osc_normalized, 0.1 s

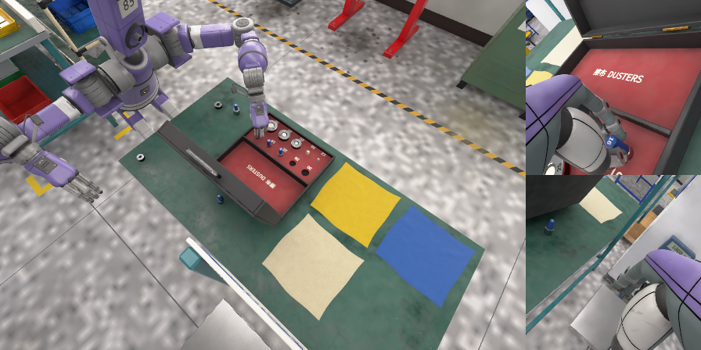R 440 -420 242, 0 0 -100, 98 18 0, 96, tips 15 -12 123, 21 106 124, 4 106 125, -13 107 122. L 618 154 57, 0 -2 -100, -82 57 -1, 6, tips 16 -36 124, 24 -58 125, 6 -56 125, -10 -43 56. Base. Camera 1053 -302 919, -30 33 -89, 75 66 -1

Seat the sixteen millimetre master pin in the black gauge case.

[0.000, 0.000, 0.000, 0.000, 0.000, 0.000, -1.00, 0.000, 0.000, 0.000, 0.000, 0.000, 0.000, 0.000, 0.000, 0.000, 0.000, 0.000, 0.000, 0.000, 0.000, 0.000, 0.000, 0.000, 0.000, 0.83, 0.000, 0.000, 0.000, 0.000, 0.000, 0.000, 0.000, 0.000, 0.000, 0.000, 0.000, 0.000, 0.000, 0.000, 0.000]
